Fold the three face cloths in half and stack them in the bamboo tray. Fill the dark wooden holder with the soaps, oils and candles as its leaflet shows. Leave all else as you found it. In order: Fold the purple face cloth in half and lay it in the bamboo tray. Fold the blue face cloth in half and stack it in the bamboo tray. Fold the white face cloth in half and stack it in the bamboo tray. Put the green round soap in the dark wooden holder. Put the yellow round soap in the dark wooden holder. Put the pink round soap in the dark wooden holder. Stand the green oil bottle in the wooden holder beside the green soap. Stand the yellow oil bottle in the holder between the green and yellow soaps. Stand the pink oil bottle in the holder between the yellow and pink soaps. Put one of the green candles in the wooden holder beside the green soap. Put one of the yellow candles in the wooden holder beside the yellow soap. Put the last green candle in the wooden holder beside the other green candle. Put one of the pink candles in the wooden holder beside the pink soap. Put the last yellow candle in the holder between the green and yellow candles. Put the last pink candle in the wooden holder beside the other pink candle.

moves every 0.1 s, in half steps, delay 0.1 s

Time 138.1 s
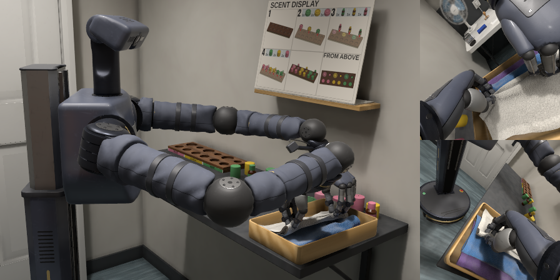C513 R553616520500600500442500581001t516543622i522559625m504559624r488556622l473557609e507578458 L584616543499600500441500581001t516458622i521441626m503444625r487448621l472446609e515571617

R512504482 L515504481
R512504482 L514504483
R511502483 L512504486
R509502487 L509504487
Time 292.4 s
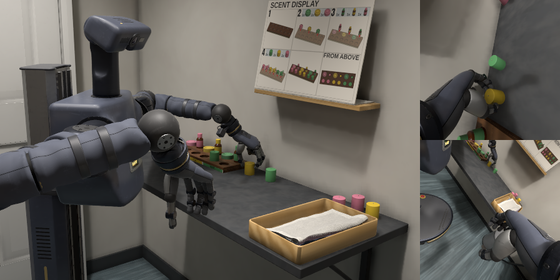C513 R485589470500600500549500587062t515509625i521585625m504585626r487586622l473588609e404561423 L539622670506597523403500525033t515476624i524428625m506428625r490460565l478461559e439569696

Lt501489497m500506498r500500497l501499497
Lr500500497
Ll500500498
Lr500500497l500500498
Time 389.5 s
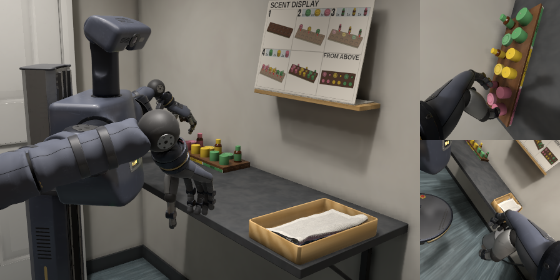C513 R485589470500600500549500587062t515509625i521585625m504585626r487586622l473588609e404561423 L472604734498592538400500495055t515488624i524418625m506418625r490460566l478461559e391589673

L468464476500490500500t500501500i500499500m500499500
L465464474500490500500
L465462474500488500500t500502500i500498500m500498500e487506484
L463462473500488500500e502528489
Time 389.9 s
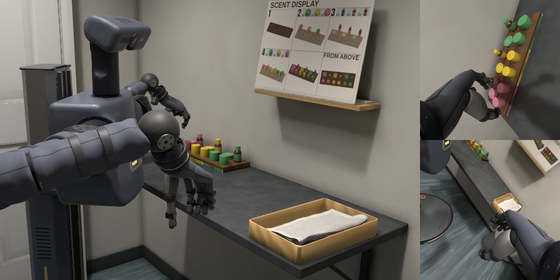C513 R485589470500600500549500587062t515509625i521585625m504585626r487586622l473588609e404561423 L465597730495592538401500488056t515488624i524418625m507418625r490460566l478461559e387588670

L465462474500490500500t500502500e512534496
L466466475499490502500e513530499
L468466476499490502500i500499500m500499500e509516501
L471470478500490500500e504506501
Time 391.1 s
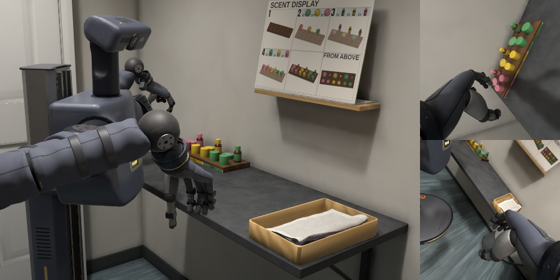C513 R485589470500600500549500587062t515509625i521585625m504585626r487586622l473588609e404561423 L450582719489592537404500473062t515491624i524414625m507414625r490460566l478461559e388595668

hold
hold
hold
hold
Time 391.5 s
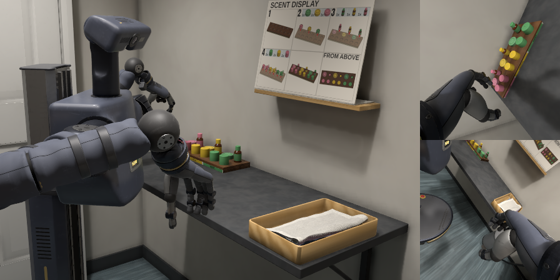C513 R485589470500600500549500587062t515509625i521585625m504585626r487586622l473588609e404561423 L450582719489592537404500473062t515491624i524414625m507414625r490460566l478461559e388595668

hold
hold
hold
hold
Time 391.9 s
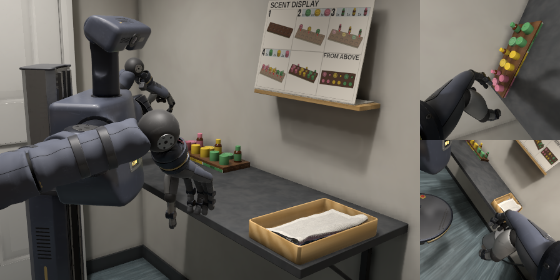C513 R485589470500600500549500587062t515509625i521585625m504585626r487586622l473588609e404561423 L450582719489592537404500473062t515491624i524414625m507414625r490460566l478461559e388595668

done
